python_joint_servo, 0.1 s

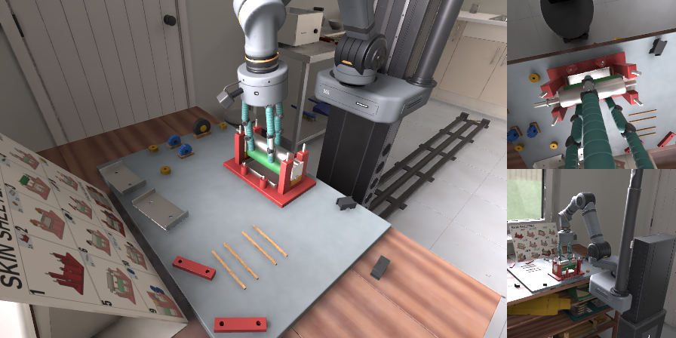R joints -30 32 25 106 -19 67 128, 508 69 107, -14 0 -99, -53 85 7, 61. Torso joints 745. Base. Camera 914 474 467, -54 -60 -60, -76 65 3
arm.servo_j([-0.531, 0.557, 0.443, 1.845, -0.326, 1.163, 2.240])
arm.gripper.move(0.061)
torso.move(0.745)
base.move(0.000, 0.000, 0.000)

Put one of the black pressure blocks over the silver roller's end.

arm.servo_j([-0.524, 0.546, 0.425, 1.827, -0.339, 1.207, 2.230])
